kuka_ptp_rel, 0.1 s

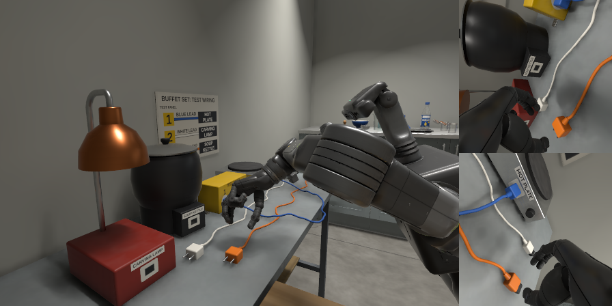R joints 136 97 -84 131 61 -99 23, 429 -500 89, -8 -49 -87, 99 -16 0, 41, tips 15 19 124, 24 75 126, 7 75 125, -10 41 66, -21 39 59. L joints 151 41 -110 122 67 -92 53, 563 221 91, 11 58 -81, -98 19 0, 47, tips 15 -15 125, 24 -78 125, 6 -77 125, -10 -40 66, -21 -39 59. Torso joints 50. Base. Camera 375 805 379, 34 -93 -17, -94 -34 -2

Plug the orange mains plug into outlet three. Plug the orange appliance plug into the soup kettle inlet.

R: GRIP(41.9)
L: PTP_REL {A1 -0.10, A2 -0.02, A3 -0.02, A4 0.10, A5 -0.15, A6 -0.11, A7 0.48}
L: GRIP(46.9)
